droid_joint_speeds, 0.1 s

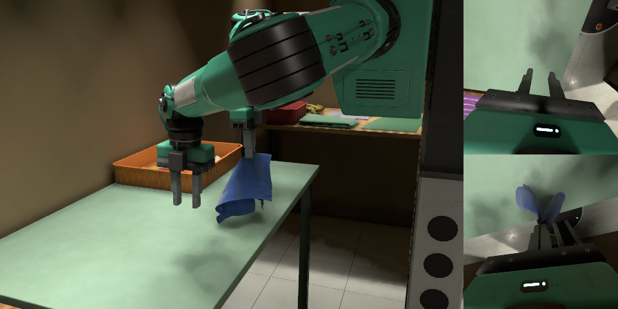R joints 91 -3 -106 109 -91 73 -62, 345 130 196, -6 0 -100, -12 -99 0, 2. L joints 45 82 -67 128 71 -76 -43, 391 398 155, 1 0 -100, -100 0 -1, 34. Torso joints 744. Base. Camera -27 1189 489, 36 -90 -26, -93 -37 -1

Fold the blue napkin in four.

[-0.20, 0.09, -0.05, -0.41, 0.15, -0.05, -0.62, 0.97, 0.00, 0.00, 0.00, 0.00, 0.00, 0.00, 0.00, 0.69, 0.000, 0.000, 0.000, 0.00]
